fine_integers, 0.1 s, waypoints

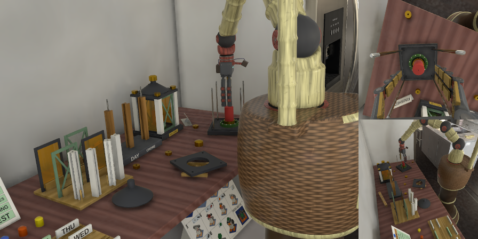R 560 -468 141, 0 0 -100, -43 90 0, 97. Base. Camera -476 1175 697, 60 -74 -31, -79 -61 -7
55969,-46791,14083,-6851,30657,-30,9688,0,0,0

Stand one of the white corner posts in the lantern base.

55980,-46801,15108,-6851,30650,-48,5691,-3,-18,0
